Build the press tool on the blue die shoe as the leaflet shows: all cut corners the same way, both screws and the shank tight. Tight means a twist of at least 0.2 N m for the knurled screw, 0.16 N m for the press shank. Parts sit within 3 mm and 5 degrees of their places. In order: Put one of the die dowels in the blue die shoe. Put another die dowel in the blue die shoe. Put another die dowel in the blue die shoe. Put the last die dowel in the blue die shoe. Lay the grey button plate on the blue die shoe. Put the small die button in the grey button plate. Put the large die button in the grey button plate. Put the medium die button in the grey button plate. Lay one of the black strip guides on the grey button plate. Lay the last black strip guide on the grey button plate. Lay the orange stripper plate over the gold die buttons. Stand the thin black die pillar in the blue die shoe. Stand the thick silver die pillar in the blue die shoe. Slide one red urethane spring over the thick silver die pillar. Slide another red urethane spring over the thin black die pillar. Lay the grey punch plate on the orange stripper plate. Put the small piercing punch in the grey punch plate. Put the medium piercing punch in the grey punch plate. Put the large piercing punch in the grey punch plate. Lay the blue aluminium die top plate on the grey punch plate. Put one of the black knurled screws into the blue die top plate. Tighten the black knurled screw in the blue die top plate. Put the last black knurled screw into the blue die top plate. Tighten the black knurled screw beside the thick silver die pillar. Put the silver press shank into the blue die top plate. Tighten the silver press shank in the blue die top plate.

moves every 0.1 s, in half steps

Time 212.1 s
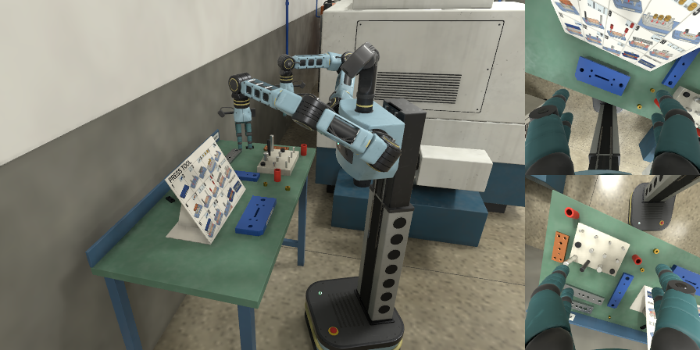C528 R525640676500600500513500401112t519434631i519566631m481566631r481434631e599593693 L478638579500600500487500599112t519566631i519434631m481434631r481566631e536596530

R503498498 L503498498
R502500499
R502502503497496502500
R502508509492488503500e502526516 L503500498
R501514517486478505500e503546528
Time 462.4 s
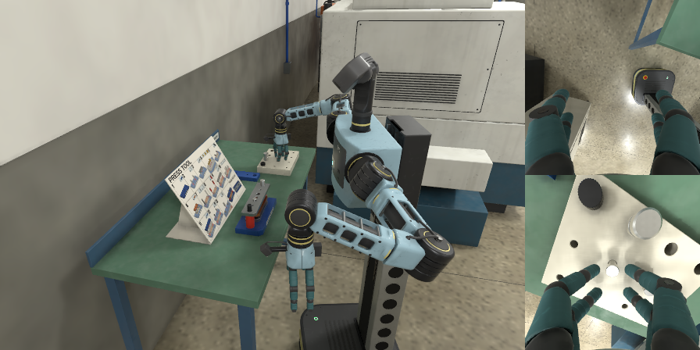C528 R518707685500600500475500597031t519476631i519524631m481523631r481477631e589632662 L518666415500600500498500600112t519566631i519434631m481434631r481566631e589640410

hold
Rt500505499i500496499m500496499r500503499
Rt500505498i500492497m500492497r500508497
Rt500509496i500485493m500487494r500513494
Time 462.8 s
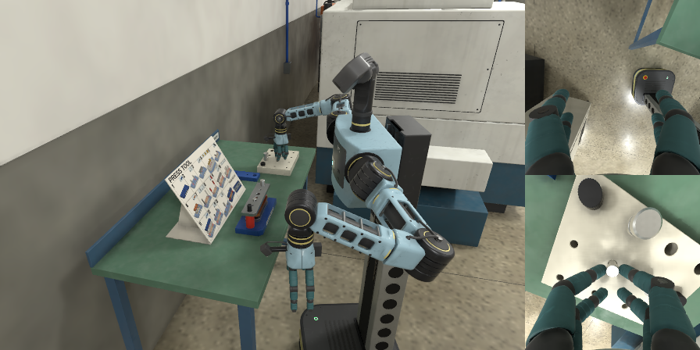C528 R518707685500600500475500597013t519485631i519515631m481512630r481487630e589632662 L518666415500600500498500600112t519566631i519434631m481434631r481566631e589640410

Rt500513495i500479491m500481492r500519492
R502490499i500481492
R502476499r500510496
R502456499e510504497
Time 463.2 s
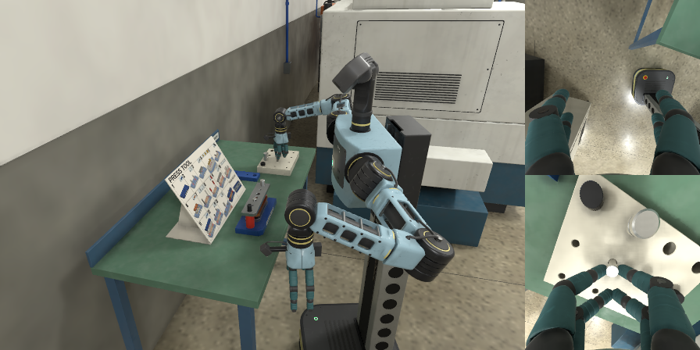C528 R518705685500600500475500597011t519486630i519514631m481506628r481494628e589632662 L518666415500600500498500600112t519566631i519434631m481434631r481566631e589640410

R500436500e509502498
R503438500e510504497
R500458500
hold
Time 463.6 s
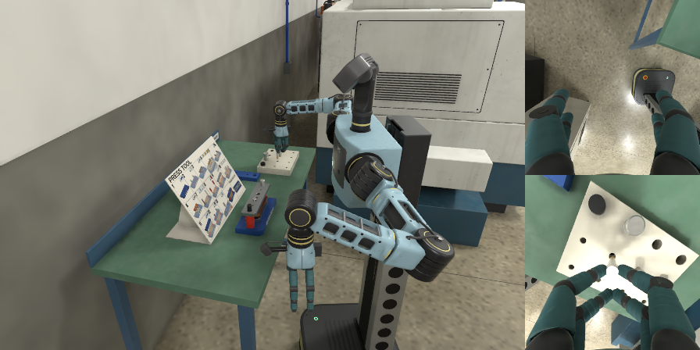C528 R518696685500600500475500597011t519486630i519514631m481506628r481494628e591633661 L519666415500600500498500600112t519566631i519434631m481434631r481566631e589640410

hold
hold
hold
R497480472500494500500
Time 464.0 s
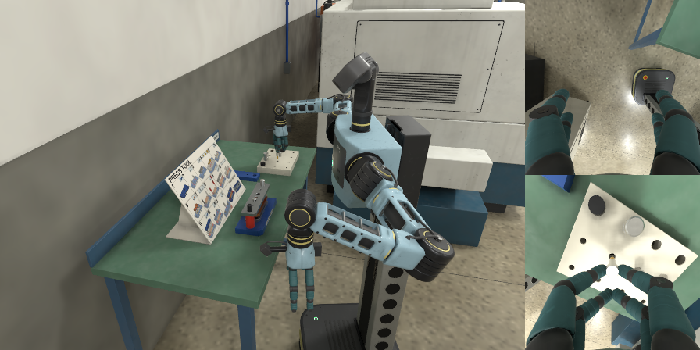C528 R518696685500600500475500597011t519486630i519514631m481506628r481494628e590633661 L518666415500600500498500600112t519566631i519434631m481434631r481566631e589640410

R489462443500486500500
R480452407500476500500
R474454384500470500500
R471458369500466500500e482502503
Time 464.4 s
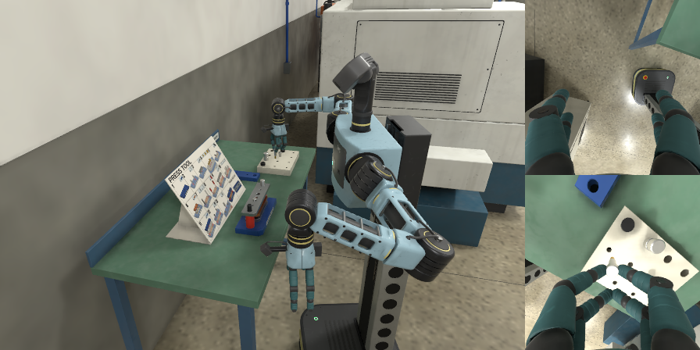C528 R515689670500600501462499593011t519486630i519514631m481506628r481494628e591632661 L519666415500600500498500600112t519566631i519434631m481434631r481566631e589640410

R468460363500464500500e470502507
R468460363500462500500e456504508
R468460363500462500500
R468460363497462500500
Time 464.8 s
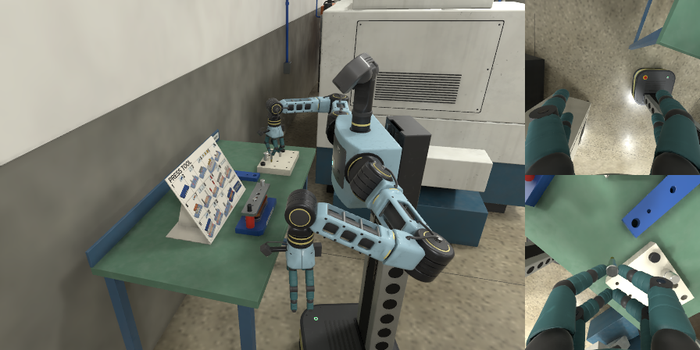C528 R509682647500600502443498582011t519486630i519514631m481506628r481494628e585632663 L518666415500600500498500600112t519566631i519434631m481434631r481566631e589641410

R468460363497464500500
R468460363497464500500
R468462363499464498500
R469462360499462498500
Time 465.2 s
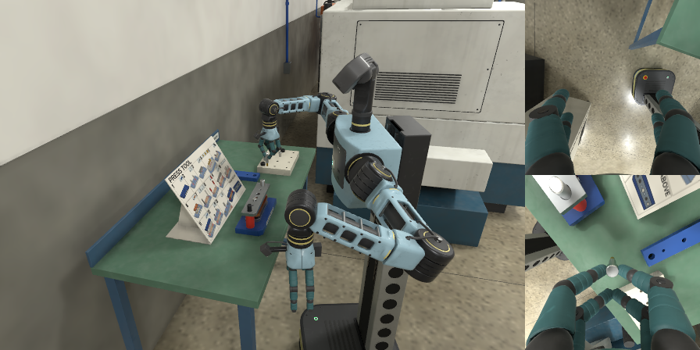C528 R503676624500600502427499569011t519486630i519514631m481506628r481494628e570631664 L518666415500600500498500600112t519566631i519434631m481434631r481566631e589641410

R469462360498462501500
R469464360498462501500e373478466
R469468360498462501500e373472456
R469480360497462500500
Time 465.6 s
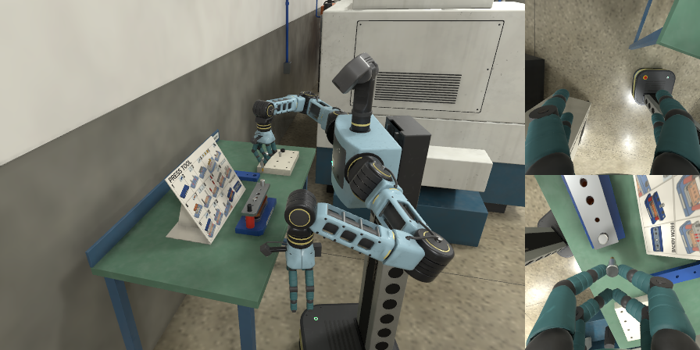C528 R497670601500600502414499551011t519486630i519514631m481506628r481494628e549628659 L518666415500600500498500600112t519566631i519434631m481434631r481566631e589641410

R469496360497462500500
R470518362497464500500
R471536366498464501500
R476550390498470501500
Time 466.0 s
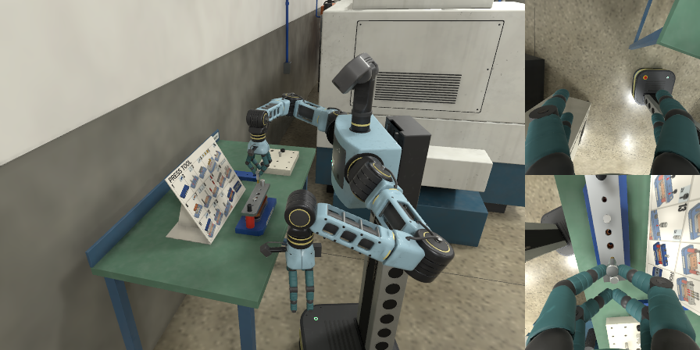C528 R492673579500600502405500532011t519486630i519514631m481506628r481494628e529625647 L518666415500600500498500600112t519566631i519434631m481434631r481566631e589641410

R483556418498478501500
R492544453
R499524478497494502500
hold
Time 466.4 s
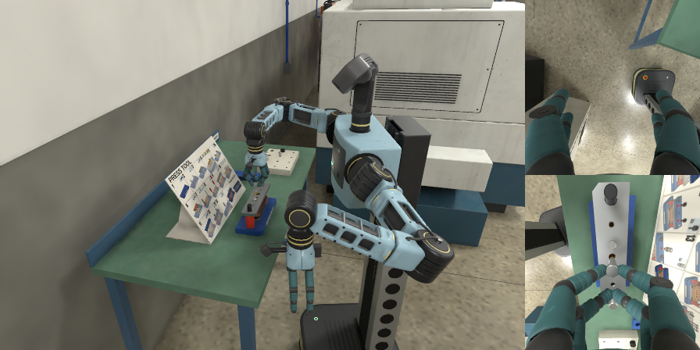C528 R490680570500600502403500525011t519486630i519514631m481506628r481494628e521628640 L518666415500600500498500600112t519566631i519434631m481434631r481566631e589641410

R503502500498498501500
R501500502
hold
R501502502
R502506503
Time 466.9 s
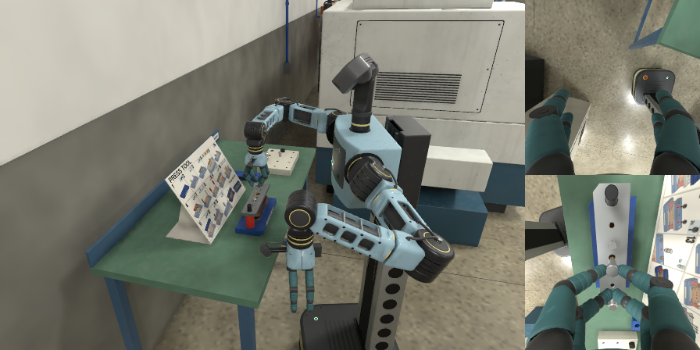C528 R490680570500600501403500525011t519486630i519514631m481506628r481494628e521628640 L518666415500600500498500600112t519566631i519434631m481434631r481566631e589641410

R502512503498500501500
R502516503
R502524503
R502534503
